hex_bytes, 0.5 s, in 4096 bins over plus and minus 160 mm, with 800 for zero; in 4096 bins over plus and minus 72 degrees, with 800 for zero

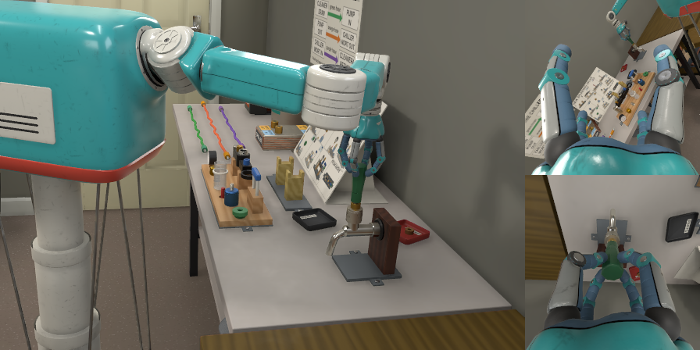R 230 429 1186, 0 100 1, 50 -1 87, 25, tips 0 -19 122, 18 0 123, 0 19 123, -20 0 123. L -472 261 1627, 90 7 -44, -44 4 -90, 126, tips 0 73 123, 73 0 123, 0 -73 123, -73 0 123. Base. Camera 1561, 2 36 93, 100 -5 0

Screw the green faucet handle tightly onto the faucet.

7FD80680E8027FBAFBEE48008717B1772800771800769768897800773800800800800800800000800800800800800800800800800800800800800800800
